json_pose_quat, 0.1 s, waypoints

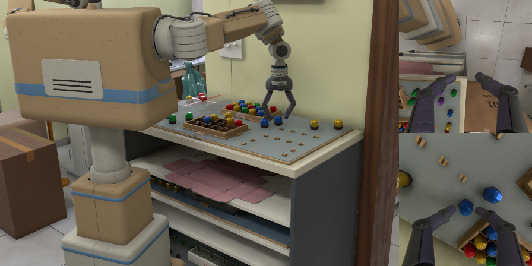R 498 -394 48, 0 0 -100, -30 95 0, 35, tips 0 -26 146, 0 25 146. L 316 259 185, -1 0 -100, 26 97 0, 35, tips 0 26 147, 0 -25 146. Base. Camera -1097 -814 550, 86 40 -32, 40 -91 -4
{"right": {"position": [0.498, -0.394, 0.048], "rotation": [0.000, -0.154, 0.988, 0.001], "gripper": 0.035, "thumb": [0.000, -0.026, 0.146], "index": [0.000, 0.025, 0.146]}, "left": {"position": [0.316, 0.259, 0.185], "rotation": [0.003, -0.129, -0.992, 0.000], "gripper": 0.035, "thumb": [0.000, 0.026, 0.147], "index": [0.000, -0.025, 0.146]}, "base": [0.000, 0.000, 0.000]}

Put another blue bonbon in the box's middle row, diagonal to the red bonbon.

{"right": {"position": [0.499, -0.393, 0.046], "rotation": [0.002, -0.154, 0.988, 0.001], "index": [0.000, 0.026, 0.146]}, "left": {"rotation": [0.002, -0.134, -0.991, 0.000], "index": [0.000, -0.025, 0.147]}}
